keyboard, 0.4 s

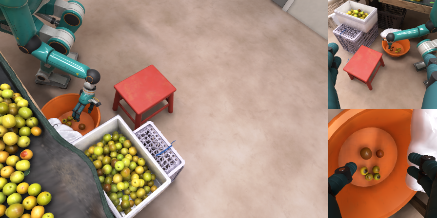R -281 1068 547, -26 87 -41, -48 -49 -73, 80, tips 0 -49 146, 12 47 147, -12 48 147. L -13 501 973, -33 52 -79, -91 5 41, 126, tips 0 75 145, 12 -74 147, -12 -74 147. Camera 1241, 12 86 49, 99 -14 0

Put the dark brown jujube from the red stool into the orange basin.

R> d39 r30 s22 i2 e9 l11
